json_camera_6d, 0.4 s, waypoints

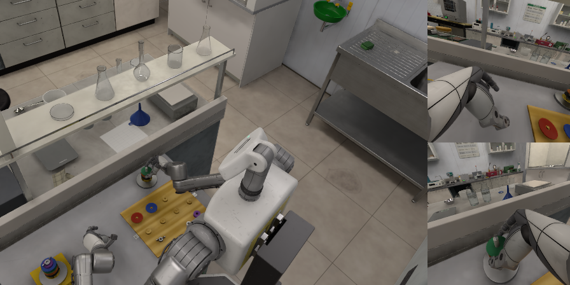R -334 137 1776, -75 48 45, -8 -75 66, 34, tips 13 14 134, 16 81 136, 7 48 72, -11 45 64. L -465 380 1506, 16 -1 99, 92 35 -15, 45, tips 12 -9 134, 16 -93 136, 7 -47 81, -11 -43 72. Camera 1523, 13 -66 -74
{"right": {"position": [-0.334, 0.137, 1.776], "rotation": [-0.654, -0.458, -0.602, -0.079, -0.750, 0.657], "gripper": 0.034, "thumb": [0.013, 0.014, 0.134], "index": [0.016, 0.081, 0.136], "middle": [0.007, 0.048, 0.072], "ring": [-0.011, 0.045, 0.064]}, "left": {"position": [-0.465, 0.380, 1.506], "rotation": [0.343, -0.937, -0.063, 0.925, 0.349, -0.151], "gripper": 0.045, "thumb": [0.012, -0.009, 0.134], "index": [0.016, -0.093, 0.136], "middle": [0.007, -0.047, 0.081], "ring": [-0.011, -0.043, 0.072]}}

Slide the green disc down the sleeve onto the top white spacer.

{"right": {"position": [-0.334, 0.138, 1.776], "rotation": [-0.654, -0.459, -0.602, -0.078, -0.750, 0.657], "gripper": 0.041, "thumb": [0.011, 0.009, 0.134], "index": [0.017, 0.087, 0.136], "middle": [0.007, 0.048, 0.073], "ring": [-0.011, 0.044, 0.065]}, "left": {"position": [-0.465, 0.380, 1.506], "rotation": [0.343, -0.937, -0.063, 0.925, 0.349, -0.151], "gripper": 0.044, "thumb": [0.012, -0.009, 0.134], "index": [0.016, -0.093, 0.136], "middle": [0.007, -0.047, 0.081], "ring": [-0.011, -0.043, 0.072]}}
